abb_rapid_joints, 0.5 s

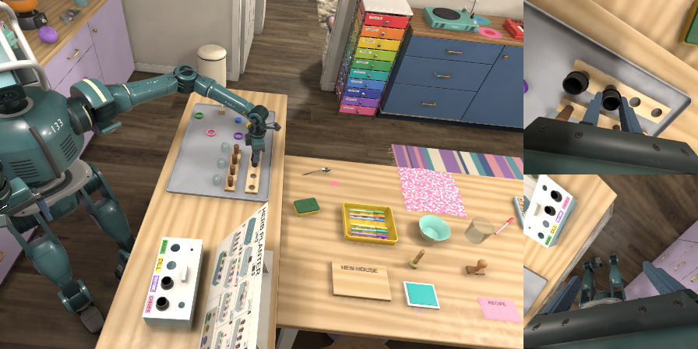R joints 140 39 -109 102 -50 97 -121, 383 -165 378, 0 0 -100, 0 -100 0, 110. L joints 92 83 -107 66 -83 76 35, 383 640 68, 1 -1 -100, 79 -61 1, 30. Torso joints 414. Base. Camera 1055 -180 1084, -42 55 -72, 74 66 7
T_ROB_R: MoveAbsJ [139.9,39.4,-108.8,102.4,-50.4,96.8,-120.9], vmax, fine, tool0;
T_ROB_R: g_MoveTo 110.0;
T_ROB_L: MoveAbsJ [92.1,82.5,-107.3,65.7,-82.9,76.1,34.7], vmax, fine, tool0;
T_ROB_L: g_MoveTo 29.6;
Set_torso [413.6];
Set_base [0.0,0.0,0.0];

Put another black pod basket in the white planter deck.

T_ROB_L: MoveAbsJ [97.0,83.9,-102.6,75.0,-87.6,84.8,37.8], vmax, fine, tool0;
T_ROB_L: g_MoveTo 26.6;
Set_base [-0.2,-0.1,0.0];
